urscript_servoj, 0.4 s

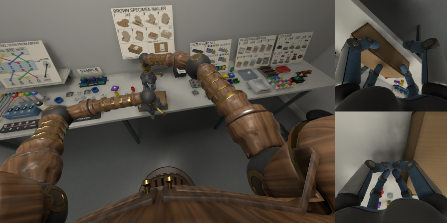R joints 1 86 -113 47 103 -70 -89, 845 43 59, 2 0 -100, -70 72 -1, 15, tips 0 -17 179, 17 0 179, 0 17 179, -17 -1 178. L joints 36 67 -101 120 40 -90 84, 625 33 75, 41 -2 -91, -91 2 -41, 91, tips 0 56 179, 57 0 179, 0 -54 178, -57 0 179. Torso joints 386. Base. Head -8 56. Camera 110 -9 768, 56 -8 -83, -14 -99 0
servoj([0.0096, 1.5096, -1.9667, 0.8162, 1.7903, -1.2248, -1.5575]) # right
rq_move(236) # right
set_thumb([0.000, -0.017, 0.179]) # right
set_index([0.017, 0.000, 0.179]) # right
set_middle([0.000, 0.017, 0.179]) # right
set_ring([-0.017, -0.001, 0.178]) # right
servoj([0.6218, 1.1726, -1.7567, 2.0982, 0.7055, -1.5708, 1.4674]) # left
rq_move(136) # left
set_thumb([0.000, 0.056, 0.179]) # left
set_index([0.057, 0.000, 0.179]) # left
set_middle([0.000, -0.054, 0.178]) # left
set_ring([-0.057, 0.000, 0.179]) # left
set_torso([0.386])
set_base([0.000, 0.000, 0.0000])
set_head([-0.1382, 0.9689])

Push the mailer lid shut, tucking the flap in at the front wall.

servoj([0.0060, 1.5070, -1.9657, 0.8066, 1.7918, -1.2266, -1.5632]) # right
set_index([0.017, 0.001, 0.179]) # right
set_middle([0.001, 0.018, 0.179]) # right
set_ring([-0.017, 0.000, 0.179]) # right
servoj([0.6233, 1.1541, -1.7773, 2.0768, 0.6875, -1.5551, 1.4598]) # left
rq_move(137) # left
set_index([0.056, 0.000, 0.179]) # left
set_middle([0.000, -0.053, 0.178]) # left
set_ring([-0.056, 0.000, 0.179]) # left
set_base([0.000, 0.000, 0.0001])
